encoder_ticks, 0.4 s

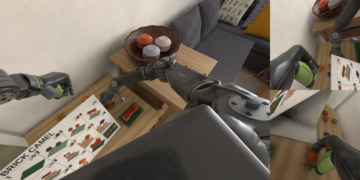R joints 63 17 -108 64 115 -32 -66, 448 1 718, 0 -1 -100, -2 100 -1, 37, tips 15 20 125, 24 72 125, 6 72 125, -10 41 66, -22 39 59. L joints 65 50 -59 131 62 -80 39, 405 112 1041, -1 0 -100, -81 58 0, 0, tips 21 -44 81, 17 -47 124, 6 -44 75, -10 -40 66, -22 -38 60. Torso joints 469. Base. Head -26 58. Camera 86 -29 1424, 48 -23 -85, -44 -90 0
2761,2239,824,2776,3359,1683,1303,37,15,20,125,24,72,125,6,72,125,-10,41,66,-22,39,59,2788,2615,1375,3543,2750,1139,2494,0,21,-44,81,17,-47,124,6,-44,75,-10,-40,66,-22,-38,60,469,0,0,2048,1753,2706

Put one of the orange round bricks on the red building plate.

2761,2240,824,2776,3358,1685,1303,23,15,27,125,24,64,125,6,64,125,-10,41,66,-21,39,59,2788,2615,1375,3543,2749,1139,2494,0,21,-44,80,17,-48,125,6,-44,74,-10,-40,66,-22,-38,60,470,0,0,2048,1754,2706
